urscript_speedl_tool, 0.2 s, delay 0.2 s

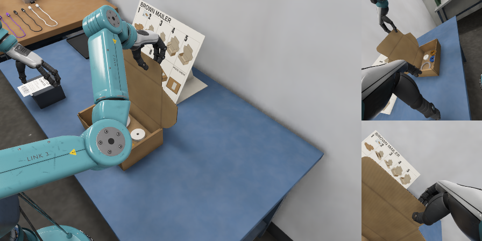R -88 483 687, 13 99 12, 72 -17 67, 27, tips 15 26 124, 21 68 125, 4 68 125. L -489 608 745, 1 100 0, -99 1 12, 96, tips 16 12 123, 21 -104 125, 4 -106 125. Base. Camera 1597, 0 73 68, 100 0 0

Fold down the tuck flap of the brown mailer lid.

speedl(in_tool([0.000, 0.000, 0.000, 0.00, 0.00, 0.00]), a=5) # right
rq_move(220) # right
set_thumb([0.000, 0.018, 0.000]) # right
set_index([0.000, -0.016, 0.000]) # right
set_middle([0.000, -0.016, 0.000]) # right
speedl(in_tool([0.000, 0.000, 0.000, 0.00, 0.00, 0.00]), a=5) # left
rq_move(0) # left
set_thumb([0.000, 0.000, 0.000]) # left
set_index([0.000, 0.000, 0.000]) # left
set_middle([0.000, 0.000, 0.000]) # left
set_base([0.000, 0.000, 0.00])
